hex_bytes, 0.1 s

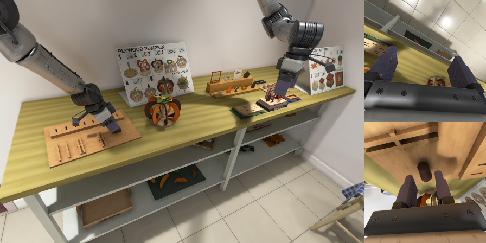R -254 502 639, 35 91 22, -54 0 84, 35. L 386 275 622, 1 100 -6, -65 -4 -76, 94. Base. Camera 555, 4 59 81, 100 -7 0

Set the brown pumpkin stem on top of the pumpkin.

8158018557F97FE7F2A03800800800800800800000800800800
